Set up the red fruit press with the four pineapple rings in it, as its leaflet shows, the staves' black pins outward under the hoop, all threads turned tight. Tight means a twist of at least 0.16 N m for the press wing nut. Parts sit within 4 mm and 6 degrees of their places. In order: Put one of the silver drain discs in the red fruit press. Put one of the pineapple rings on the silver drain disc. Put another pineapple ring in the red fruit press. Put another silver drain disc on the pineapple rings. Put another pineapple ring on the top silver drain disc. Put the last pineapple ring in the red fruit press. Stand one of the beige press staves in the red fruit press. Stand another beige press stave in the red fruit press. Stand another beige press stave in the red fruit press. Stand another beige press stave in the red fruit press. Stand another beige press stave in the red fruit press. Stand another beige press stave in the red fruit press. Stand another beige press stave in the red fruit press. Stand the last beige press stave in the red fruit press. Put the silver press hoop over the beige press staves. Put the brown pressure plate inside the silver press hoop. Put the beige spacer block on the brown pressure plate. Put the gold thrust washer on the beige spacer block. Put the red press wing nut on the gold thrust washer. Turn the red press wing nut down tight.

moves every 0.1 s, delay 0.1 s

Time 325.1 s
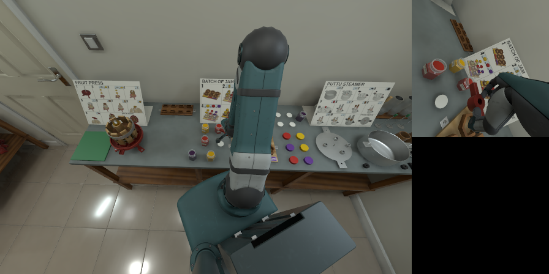C558 R525686378524597509465500594015t517526607i517566608m506545563e526548332 E475558

R432483504500481501500
R432483505500482501500
R433484506500483501500
R432485507500484501500
R432486507500485501500
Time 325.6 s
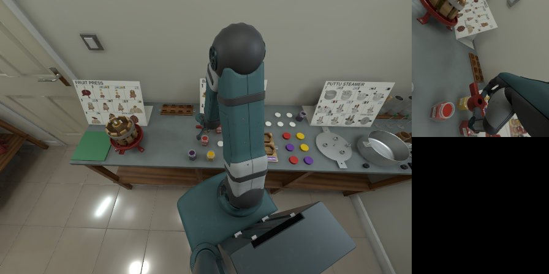C558 R491678382520597516437500578015t517526607i517566608m506545563e512544324 E475558

R431486506500485501500
R431486505500486501500
R432487506500487501500
R432489507500488501500
R432490507500489501500
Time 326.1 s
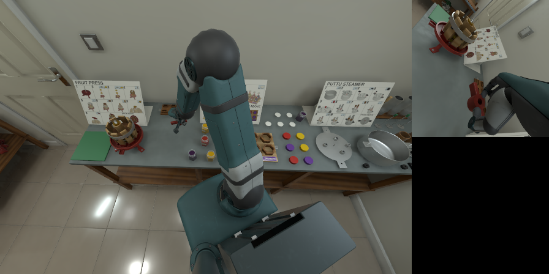C558 R453671386515597521419500558015t517526607i517566608m506545563e501546321 E475558

R432490505500490501500
R432490502500490501500
R432490500500490501500
R432490499500491501500
R432490499500491501500
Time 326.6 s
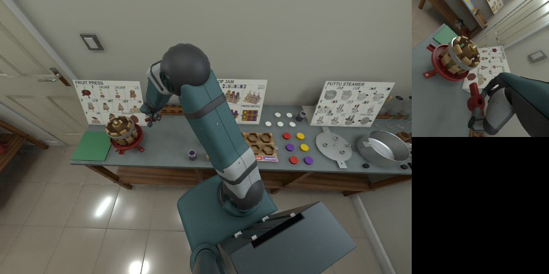C558 R418666388511597523410500543015t517526607i517566608m506545563e488553322 E475558

R432491499500491501500
R433492497500492501500
R434492494500492501500
R440492492501493501500
R448495492501494501500
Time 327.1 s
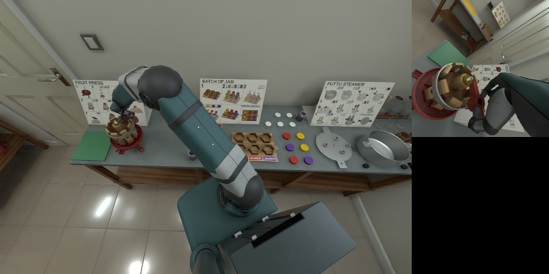C558 R388663386508597524405500531015t517526607i517566608m506545563e473565323 E475558

R465501494500496501500
R481507496
R492506497500499501500
R496503498
hold
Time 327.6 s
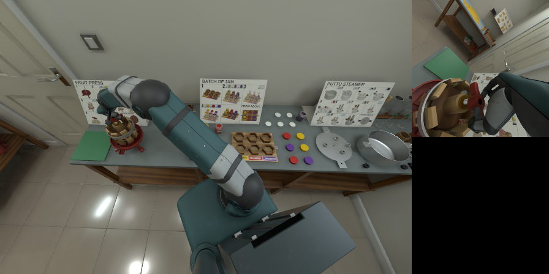C558 R378665384507597524404500528015t517526607i517566608m506545563e467572323 E475558

hold
hold
hold
R500498499499502501500
R500497498497504502500
